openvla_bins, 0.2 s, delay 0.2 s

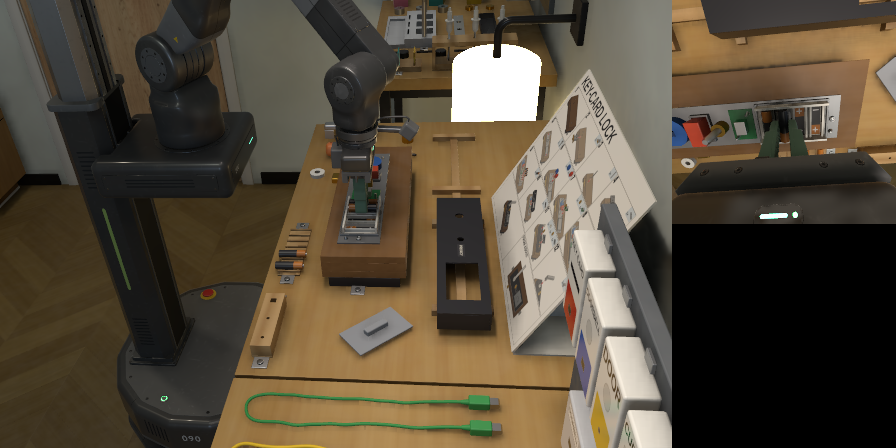R 45 -38 1167, 8 82 56, -12 57 -81, 13. Camera 721, -8 -82 -56

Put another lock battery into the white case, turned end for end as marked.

128 128 128 128 128 128 65
